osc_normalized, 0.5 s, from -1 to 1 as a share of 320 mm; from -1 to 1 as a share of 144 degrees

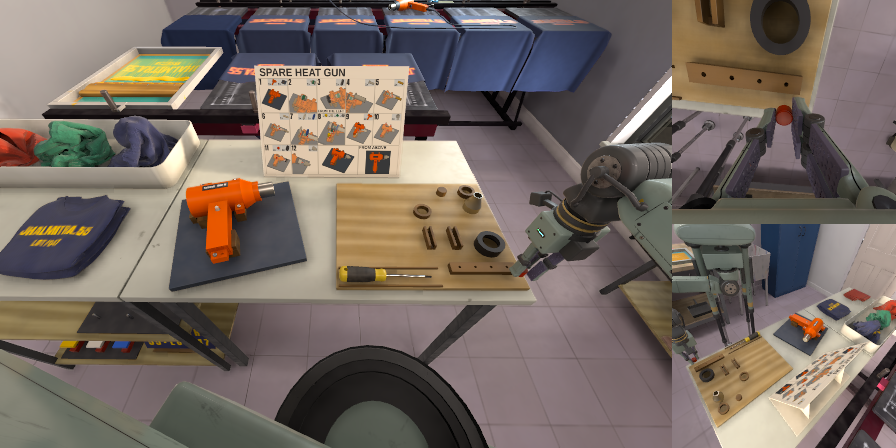R 615 -239 73, 0 0 -100, 45 -89 0, 18. Base. Head 20 50. Camera 228 26 537, 60 22 -77, 34 -94 0

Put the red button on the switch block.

[-0.050, 0.430, 0.046, 0.000, 0.000, 0.014, 0.77, 0.000, 0.000, 0.000, 0.000, 0.000]
